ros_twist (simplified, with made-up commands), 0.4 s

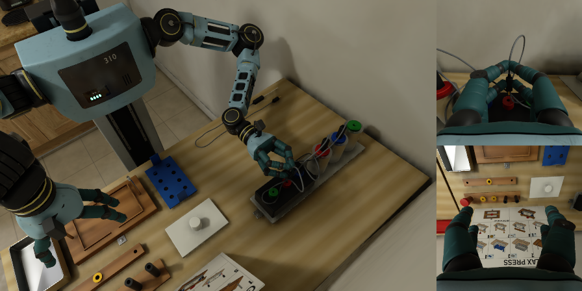R 538 -184 316, 0 0 -100, 0 100 0, 112, tips 19 -66 131, 19 66 131, -19 66 131, -19 -66 131. L 598 275 144, 100 6 0, 6 -100 1, 0, tips 18 3 130, 19 -5 132, -19 -10 129, -19 11 130. Base. Camera 834 -44 776, -53 27 -81, 56 82 -9

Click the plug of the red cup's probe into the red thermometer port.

right_twist: {linear: {x: 0.000, y: 0.000, z: 0.000}, angular: {x: 0.00, y: 0.00, z: 0.00}}
right_gripper: {position: 0.112}
right_thumb: {thumb_x: 0.000, thumb_y: 0.000, thumb_z: 0.000}
right_index: {index_x: 0.000, index_y: 0.000, index_z: 0.000}
right_middle: {middle_x: 0.000, middle_y: 0.000, middle_z: 0.000}
right_ring: {ring_x: 0.000, ring_y: 0.000, ring_z: 0.000}
left_twist: {linear: {x: -0.002, y: -0.001, z: -0.007}, angular: {x: 0.01, y: -0.02, z: 0.00}}
left_gripper: {position: 0.000}
left_thumb: {thumb_x: 0.000, thumb_y: 0.000, thumb_z: 0.000}
left_index: {index_x: 0.000, index_y: 0.000, index_z: 0.000}
left_middle: {middle_x: 0.000, middle_y: 0.000, middle_z: 0.000}
left_ring: {ring_x: 0.000, ring_y: 0.000, ring_z: 0.000}
cmd_vel: {linear: {x: 0.000, y: 0.000}, angular: {z: 0.000}}
